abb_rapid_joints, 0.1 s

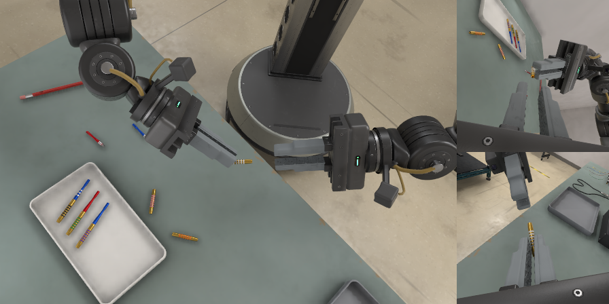R joints 97 61 -99 80 -27 46 -143, 645 -334 131, 35 86 -38, 85 -12 51, 6. L joints 76 -17 -31 32 -62 1 84, 644 -250 140, 5 -97 -25, -54 -24 81, 16. Torso joints 570. Camera 875 -381 636, -42 9 -90, -4 99 11
T_ROB_R: MoveAbsJ [96.9,61.2,-98.7,80.4,-26.9,45.9,-142.6], vmax, fine, tool0;
T_ROB_R: g_MoveTo 6.1;
T_ROB_L: MoveAbsJ [76.3,-16.8,-30.6,32.2,-62.3,0.7,83.9], vmax, fine, tool0;
T_ROB_L: g_MoveTo 15.6;
Set_torso [569.6];

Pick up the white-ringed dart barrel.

T_ROB_R: MoveAbsJ [97.2,60.2,-98.3,82.2,-26.7,45.2,-143.4], vmax, fine, tool0;
T_ROB_R: g_MoveTo 0.0;
T_ROB_L: MoveAbsJ [76.4,-16.8,-30.7,32.1,-62.3,0.7,83.8], vmax, fine, tool0;
